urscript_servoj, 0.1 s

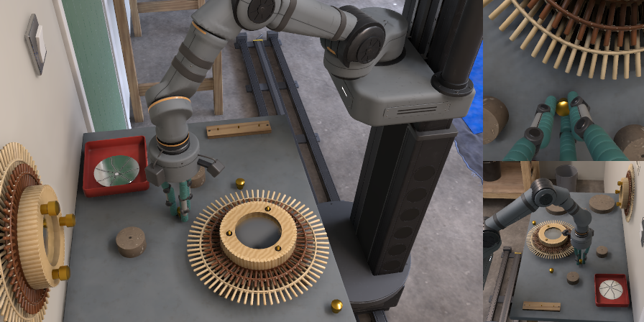R joints -47 28 53 92 -10 41 -7, 556 255 18, 0 0 -100, -27 96 0, 20. Torso joints 779. Camera 544 1011 886, -12 -71 -69, -99 16 0
servoj([-0.8247, 0.4834, 0.9206, 1.6014, -0.1790, 0.7193, -0.1227])
rq_move(216)
set_torso([0.779])

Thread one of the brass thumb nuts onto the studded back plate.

servoj([-0.8207, 0.4782, 0.8902, 1.6094, -0.1863, 0.7451, -0.1371])
rq_move(232)
